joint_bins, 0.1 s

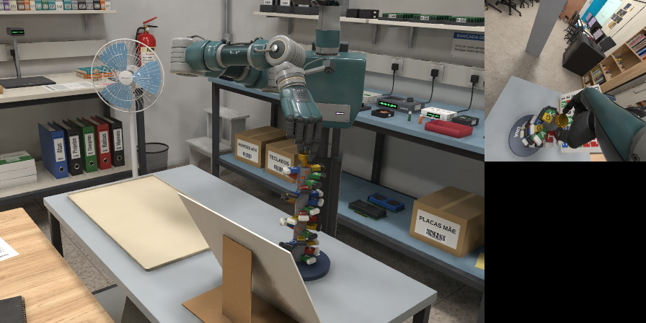R joints 106 35 -91 100 82 -66 38, 573 5 1132, 0 0 -100, 85 52 0, 18, tips 14 25 124, 16 70 125, 7 44 69, -10 42 62, -22 41 56. Torso joints 709. Base. Camera 1581 106 1457, -92 -22 -33, -24 97 2

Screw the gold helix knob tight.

128 128 128 128 128 128 128 35 124 130 128 133 126 128 128 128 128 128 128 128 128 128 128 128 128 128 128
